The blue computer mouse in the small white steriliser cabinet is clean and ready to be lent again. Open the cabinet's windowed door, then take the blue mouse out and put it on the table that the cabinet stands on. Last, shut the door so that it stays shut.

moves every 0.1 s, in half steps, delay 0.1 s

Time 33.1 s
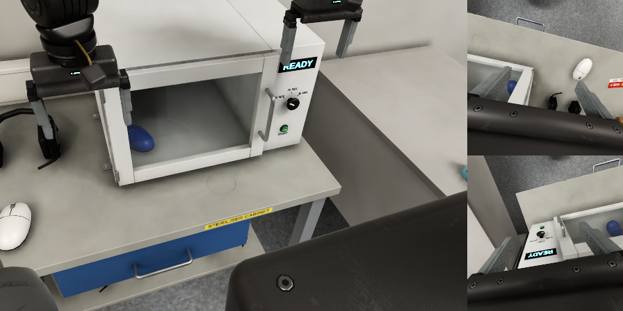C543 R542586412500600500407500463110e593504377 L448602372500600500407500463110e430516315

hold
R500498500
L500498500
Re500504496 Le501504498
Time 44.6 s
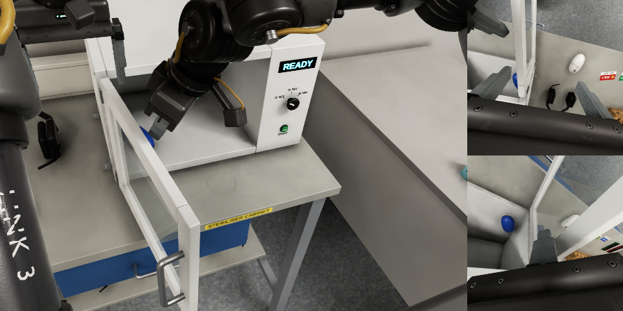C543 R475601369458590515467500406000e565529361 L448582372500600500407500463110e456517307

hold
hold
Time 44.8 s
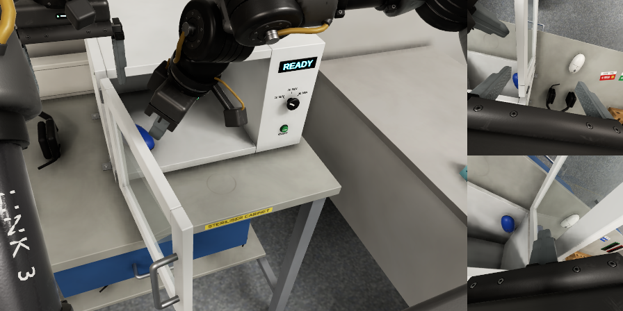C543 R475601369458590515467500405000e565529361 L448582372500600500407500463110e456517307

R497506509500500504510
R492518522503500510524
R485536546506500519500
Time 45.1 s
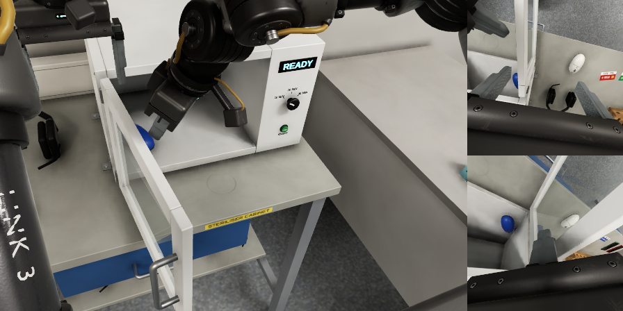C543 R474601369458589515467500405000e566529361 L448582372500600500407500463110e456517307

R480552565509500527531
R476562581512500532500e531570561
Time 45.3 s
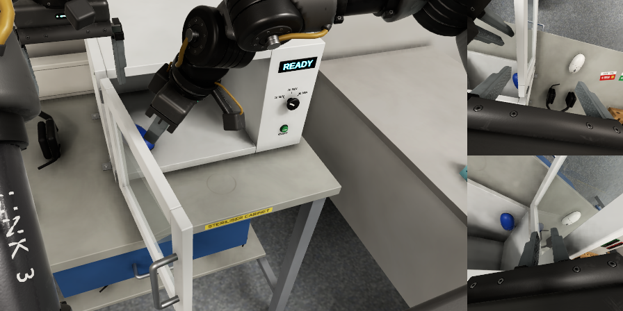C543 R473603372455588516467500405021e567532364 L448582371500600500407500463110e456517307

R473568584513500535522e530580558
R472570588513504535500e523588553
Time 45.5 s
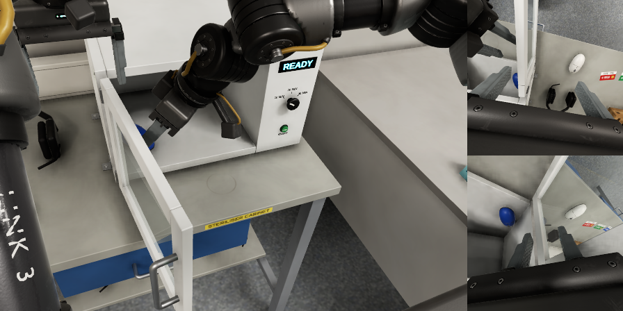C543 R471610380445581519468500405044e570539370 L448582372500600500407500463110e456516307

R474572588512508530513e514592544
R474570588511514523500
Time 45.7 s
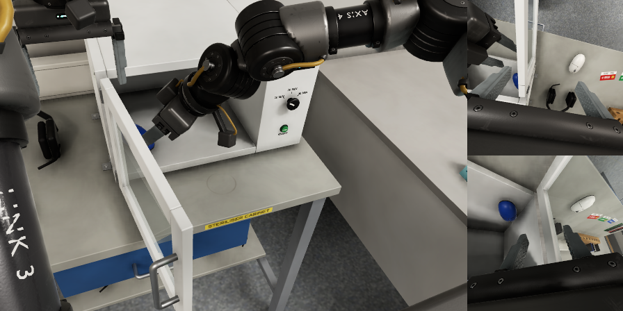C543 R468617388436574522467500406060e572547375 L448582372500600500407500463110e455516307

R475574589508520518506
R474574586506528513500
